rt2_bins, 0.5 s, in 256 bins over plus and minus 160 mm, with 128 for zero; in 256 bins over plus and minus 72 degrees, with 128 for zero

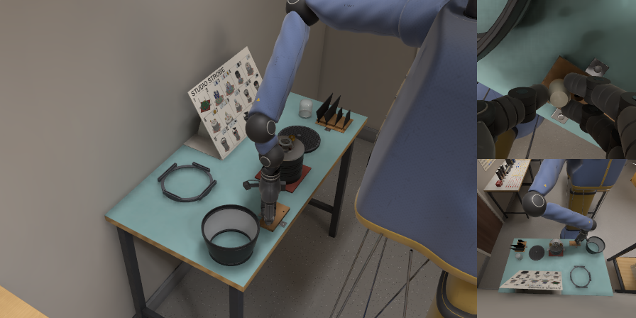R 495 -73 811, 0 0 -100, 48 -88 0, 13, tips 0 -19 176, 15 17 178, -15 16 178. Base. Camera -36 996 2070, 40 -65 -65, -85 -52 0

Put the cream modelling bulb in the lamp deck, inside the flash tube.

0 135 106 199 128 128 134 255 128 130 127 128 126 127 128 126 127 128 128 128
